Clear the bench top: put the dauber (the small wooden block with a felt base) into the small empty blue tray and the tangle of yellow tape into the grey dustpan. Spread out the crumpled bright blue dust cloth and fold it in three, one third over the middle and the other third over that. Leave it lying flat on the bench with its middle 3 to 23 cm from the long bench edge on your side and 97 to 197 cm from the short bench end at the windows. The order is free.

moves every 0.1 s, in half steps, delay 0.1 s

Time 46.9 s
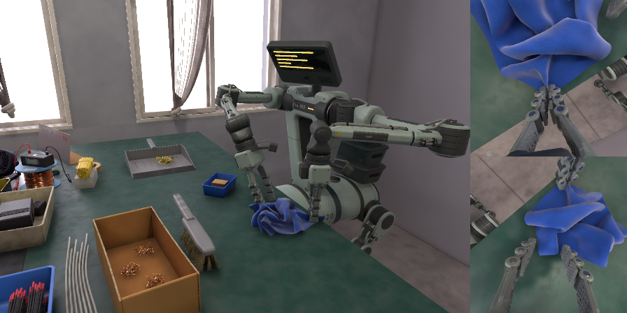C519 R519614483536591478448500415051e487552580 L550616461500600499499501600002e635561462

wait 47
R500502500e501496497
R500504500500500500497e501496497
R502504499e500500500
R502504499
hold
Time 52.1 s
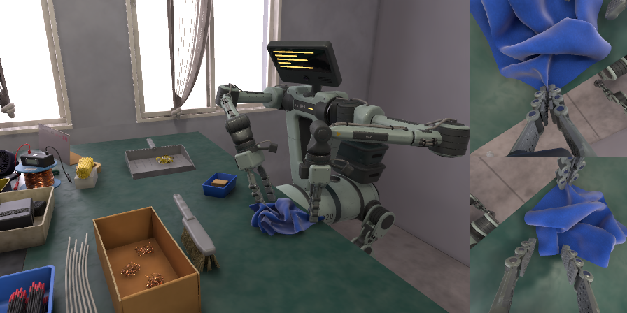C519 R519614483536591478448500415052e487551580 L550616461500600499499501600002e635561462

hold
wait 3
R500502500500500500493
hold
hold
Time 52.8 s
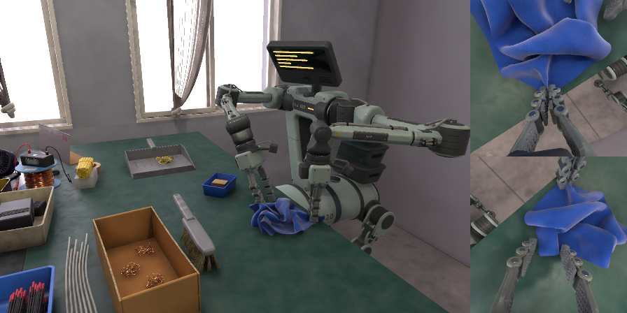C519 R519615483536591478448500415048e487552580 L550616461500600500499500600002e635561462

R499500498
R499500498500500500493
hold
hold
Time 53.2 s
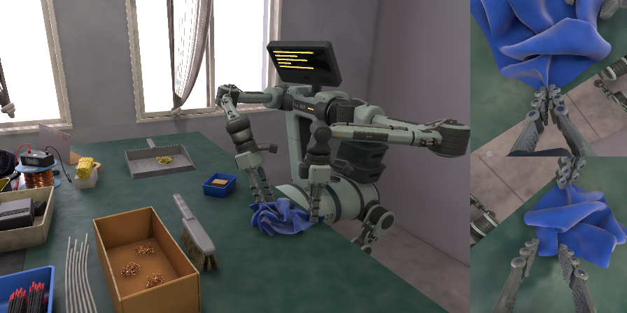C519 R519615482536591478448500415034e487552580 L550616461500600500499500600002e635561462

R500500500
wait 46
R500500500500500500493
hold
hold
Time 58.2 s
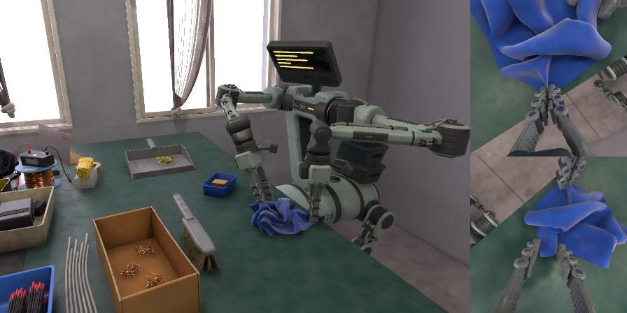C519 R519615483536591478448500415034e487552580 L550616461500600500499500600002e635561462

hold
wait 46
R500502500500500500493
hold
hold
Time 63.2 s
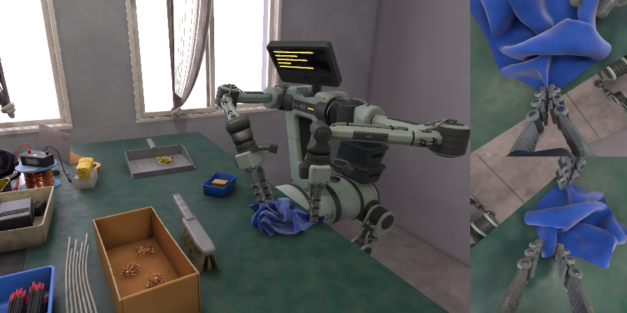C519 R519615483536591478448500415027e487552580 L550616461500600500499501600002e635561462

hold
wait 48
R499500498500500500490
R499500498500500500490
R500500500500500500490
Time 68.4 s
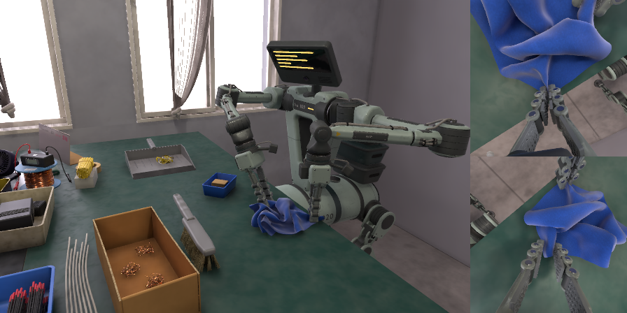C519 R519615482536591478448500415020e487552580 L550616461500600499499501600002e635561462

hold
R500500500500500500493
R500500500500500500495
R500500500500500500495
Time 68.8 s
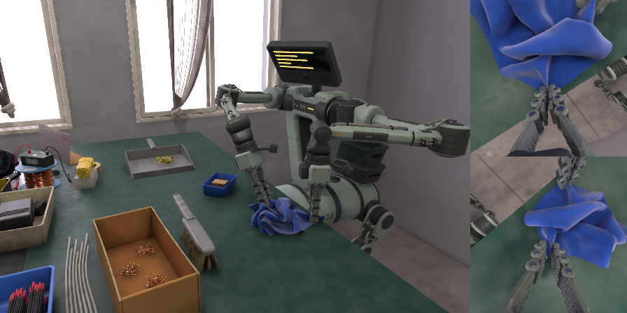C519 R519615483536591478448500415007e487552580 L550616461500600500499500600002e635561462

hold
hold
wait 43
R498492501 L499496498
R499478503500502500500 L499484496501500502500
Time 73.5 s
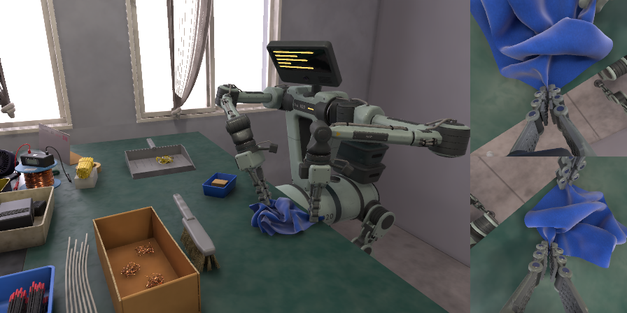C519 R519614483536591478448500415004e487551581 L550616461500600500499500600002e635561462

R497462505499506503500 L499464490499500504500
R499452509497508503500e493460517 L500446485499500504500
R497446511496508501500e492454521 L496440482499502504500
R497444511497510503500e493458523 L494438481498502507500
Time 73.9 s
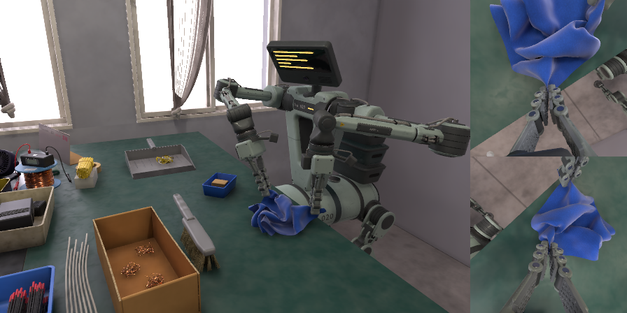C519 R519604484533591474443497418004e486544584 L550605458497600499500501600002e636561462

R495444512497512503500e493462523 L491440478498502507500
R495444510495512504500e493462525 L486444477496502508500
R490444509494514506500e497454528 L481446475496502508500
R493444511494514506500e499452530 L481444475494502508500
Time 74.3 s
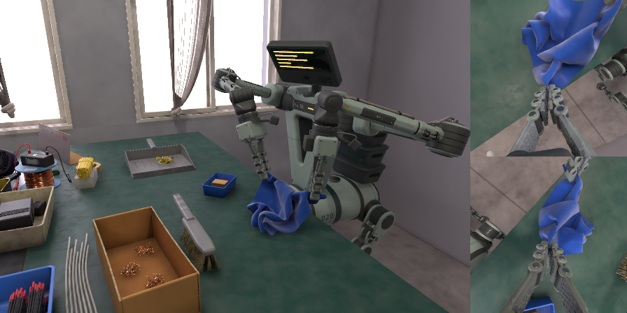C519 R517591487526591467435492424004e484534590 L547592453491600497501503600002e633560461

R492444513494516506500 L481444475494504508500
R490444514494516506500 L481446473495504510500
R491444511494516506500 L480446471495504510500
R491442511494516506500 L482444470494504508500
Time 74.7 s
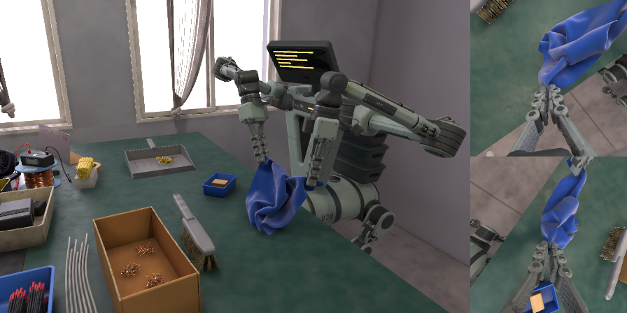C519 R515580489519590461428485432004e484527595 L543581448484599494503506600002e629560460

R491444511494514506500e512454525 L481444473494502508500
R490450509496514506500 L482448476494502508500
R494462508497510505500 L488462481496502508500
R496474506497506503500 L491474486497502505500
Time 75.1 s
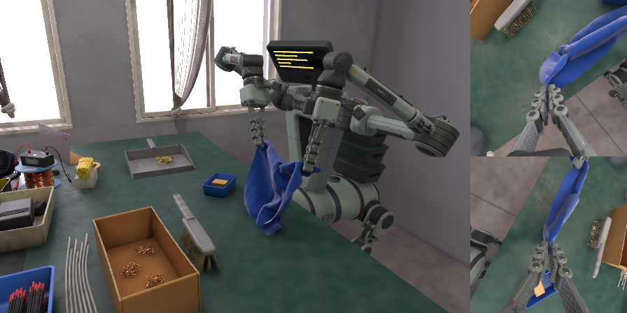C519 R514569492510589455422479441004e487517601 L540570442478597491505510599002e623558457

R497488503498504501500 L496486493
hold
hold
hold
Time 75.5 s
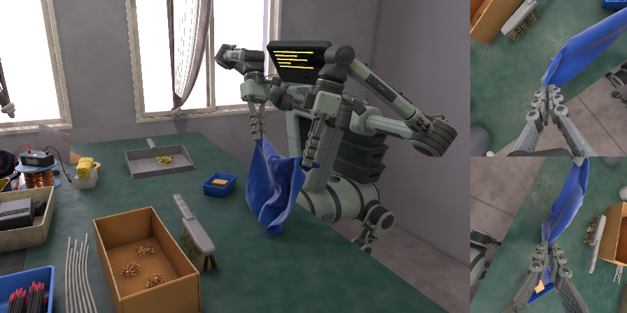C519 R513566492508588454421478443004e487515603 L539567441477597491506511599002e621558457

hold
hold
hold
hold
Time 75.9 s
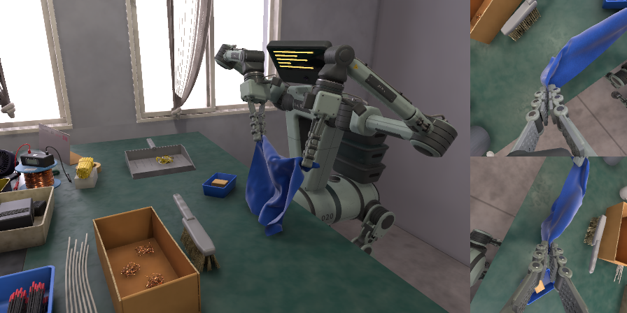C519 R513566492508588454421478443004e487515603 L539567441477597491506511599002e621558457

hold
hold
hold
R495494497499502503500 L496494493499500503500
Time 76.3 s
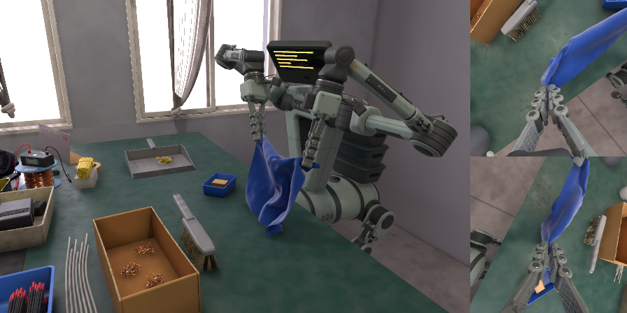C519 R513566492508588454421478443004e487515603 L539567441477597491506511599002e621558457

R488486495497504503500 L489488487497502503500
R479476494495506504500 L481478481497506503500
R471470495495508504500 L473472475497506503500
R466468492493508504500 L469468470496506506500
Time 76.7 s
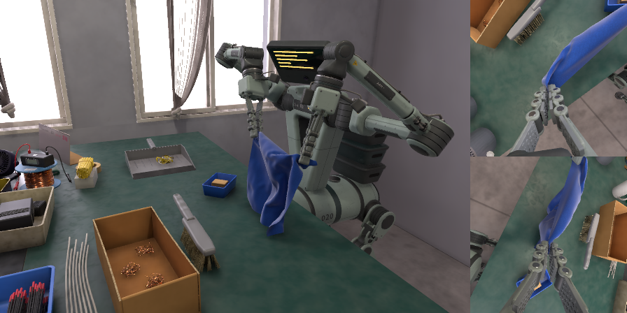C519 R510562491504587451419474447004e488514603 L536564437474596490508513599002e619557456

R465468490493508504500e507486508 L471466467494506506500
R463468491493510504500 L473466467493506504500
R462466493496510506500 L474468464493506504500
R463466495496510506500 L474470464491506505500
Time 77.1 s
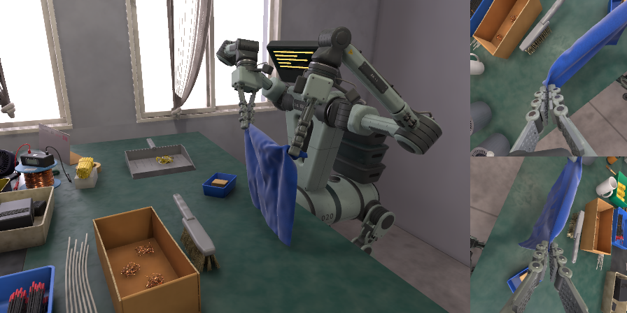C519 R503555488499584446417469454004e489512605 L528556431470595489513516598002e610555454

R469468495496508506500 L477472468491504505500e477484499
R475476495495506504500 L482478476493504504500e485486500
R480484498497506503500 L491484484
R488490502 L497494490
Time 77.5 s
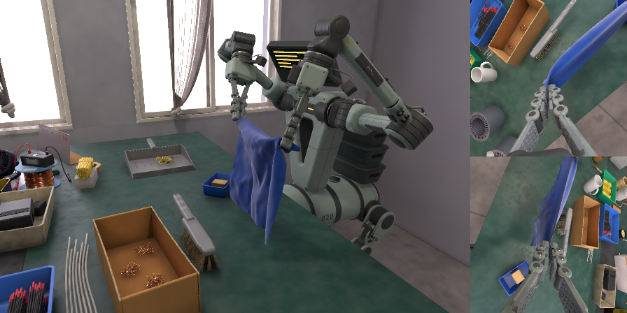C519 R497550487494582443416465459003e490510605 L523551426466593487517520596002e604552454

L500498494
hold
L503502497498500501500
L503502497
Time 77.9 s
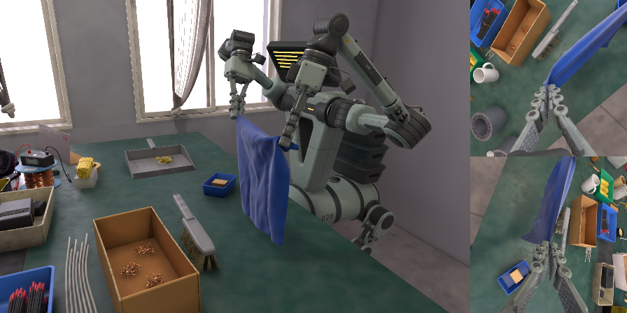C519 R496549487493582443415465460003e490510605 L523550425466593486517521596002e602551454

hold
hold
hold
hold
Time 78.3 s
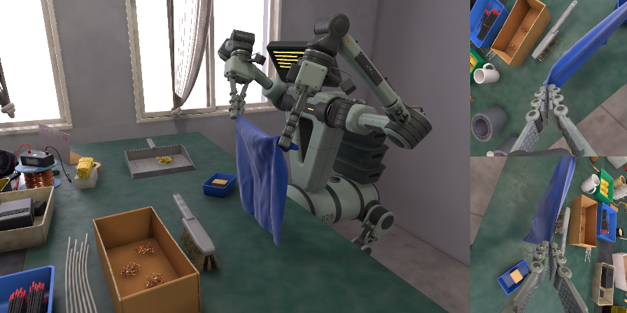C519 R496549487492582443415465460003e490510605 L523550425466593486518521596002e603551454

hold
hold
hold
hold
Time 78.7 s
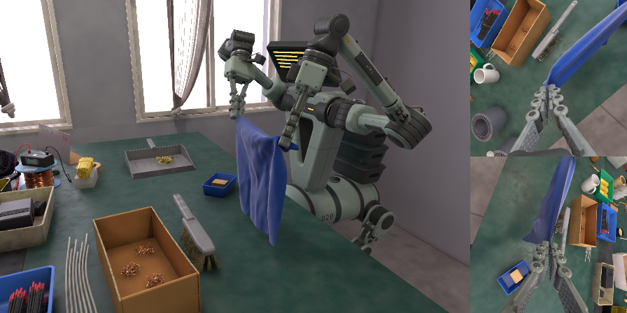C519 R496549487492582443415465460003e490510605 L523550425466593486518521596002e603552454

hold
hold
hold
hold
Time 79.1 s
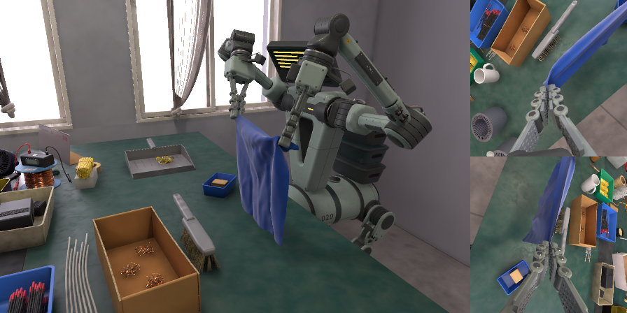C519 R496549487492582443415465460003e490510605 L523550425466593486518521596002e603552454

R491500499 L494500496
R484500495499502503500 L486498496498498501500
R472502490497504505500e501496497 L475496495
R465500488496504506500e501498496 L467496494499498503500
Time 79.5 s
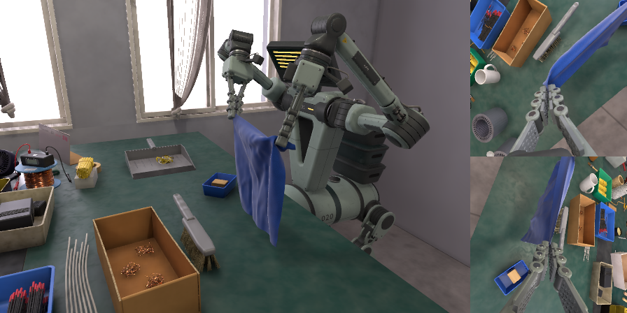C519 R494549485491581442415463461003e490510605 L521549425465593486517521596002e601551454

R461500483496504506500e499506492 L461498489
R458502482497504505500e500510487 L460502486498500501500
R458500480497504505500 L460500486497500503500
R458500482496504506500 L462500485
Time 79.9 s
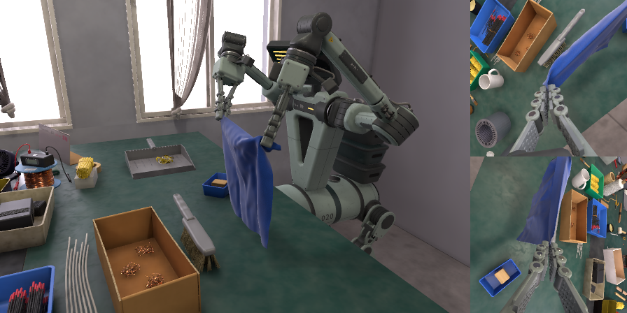C519 R484548481485579441416459465003e490512602 L511549422464592485516522596002e593549454

R461502483496504506500 L461502483
R460502481496504506500 L459504484499500503500
R460502481496504506500 L461504483
R460500481497504503500e505508484 L461502483
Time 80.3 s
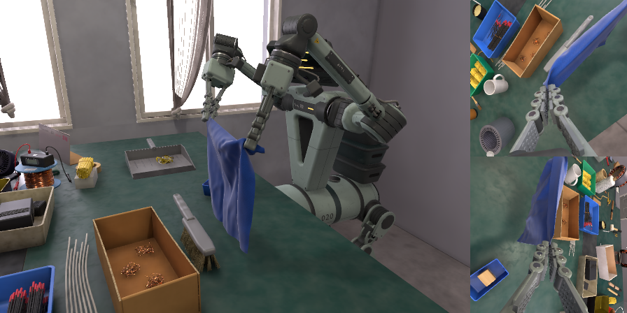C519 R475549477481577439417454469003e490515599 L502550418463592485516523596002e585547455

R460500481497504503500 L462502485499500503500
R463500483496504506500 L465502488497500503500
R473500488 L472502490
R480498492499502503500 L481500493
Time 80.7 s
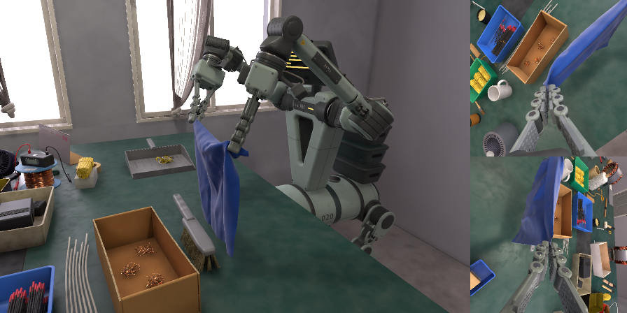C519 R468549474478575438417452472003e490517596 L495550416462591484516524596002e580546456

hold
L499500498
R500500500 L500500500
hold
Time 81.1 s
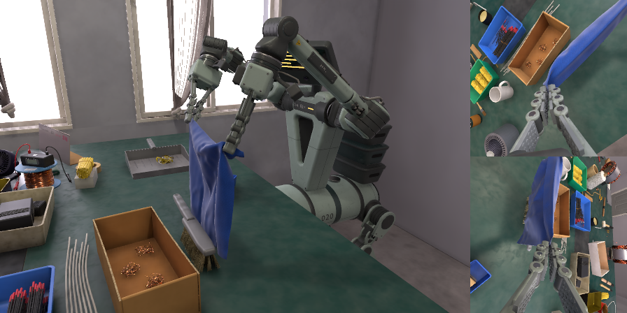C519 R466549473477575438417451473003e491518594 L493550415462591483516524596002e577546457

hold
hold
hold
hold
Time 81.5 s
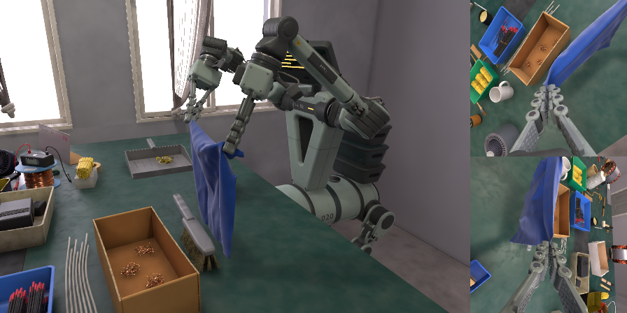C519 R466549473477575438417451473003e491518594 L493550415462591483516524596002e578546457

hold
hold
hold
hold
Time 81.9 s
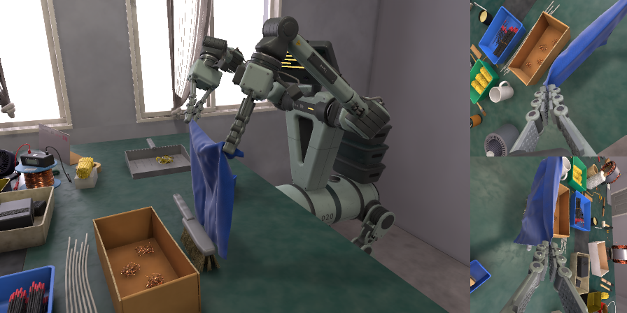C519 R466549473477575438417451473003e491518594 L493550415462591483516524596002e578546457

hold
hold
hold
hold
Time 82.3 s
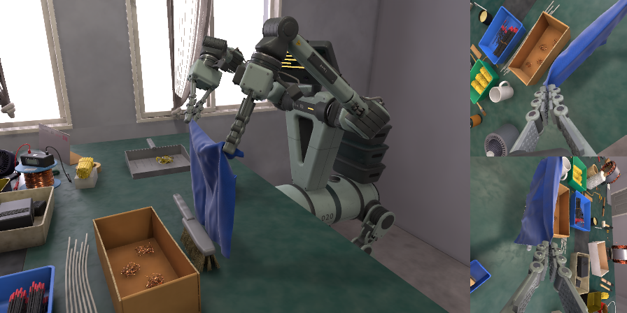C519 R466549473477575438417451473003e491518594 L493550415462591483516524596002e578546457

hold
R503506501 L502506499
R506516504499500498500 L504516501
R511526507499500496500 L507526502501500497500
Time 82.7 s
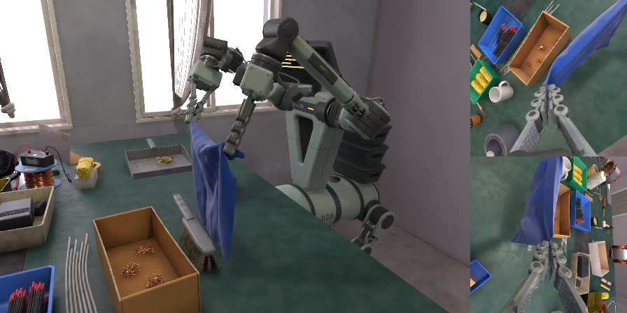C519 R466550473477575438417451472003e491518594 L494551415462591483516524596002e578546457

R515532508501498496500 L509532503
R523534512503498495500 L517532507503500497500
R528530514502498493500e491498518 L528530510503500495500
R535526516501498491500e493494517 L534524514503500495500
